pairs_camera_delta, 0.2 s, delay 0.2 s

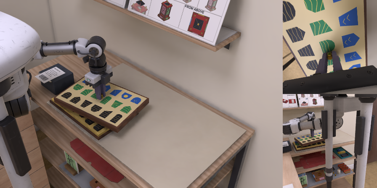R -166 4 1356, 1 80 61, 59 -49 64, 15. Base. Camera 1722, 1 -79 -61

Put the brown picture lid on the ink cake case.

position x=-39 y=-7 z=+15 rotation rx=-0.1 ry=+6.2 rz=+4.8 grip=-15 | base forward=+0 left=+0 turn_left=+0.0
